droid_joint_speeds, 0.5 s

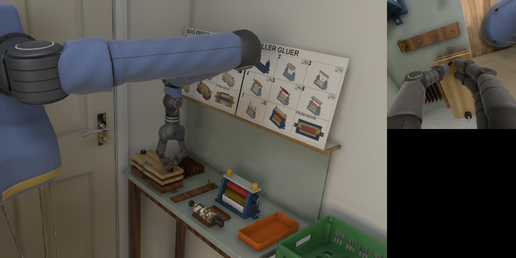R joints 96 27 -116 105 -67 -1 19, 714 -102 123, 0 -2 -100, -85 53 -1, 8, tips 0 -16 177, 15 14 178, -15 15 178. Torso joints 812. Base. Camera -421 -1088 837, 74 57 -35, 63 -78 5

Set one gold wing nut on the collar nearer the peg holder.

[0.00, 0.00, 0.00, 0.00, 0.00, 0.00, 0.00, 0.77, 0.000, -0.033, 0.001, 0.000, 0.035, 0.000, 0.000, 0.031, 0.000, 0.000, 0.000, 0.000, 0.000]
